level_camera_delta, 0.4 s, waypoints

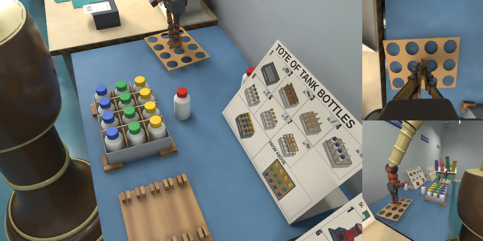R -26 699 1073, 1 100 0, 46 -1 -89, 5. Base. Camera 777, 0 75 66, 100 0 0

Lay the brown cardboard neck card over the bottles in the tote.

R487419461499503501495 B500500500
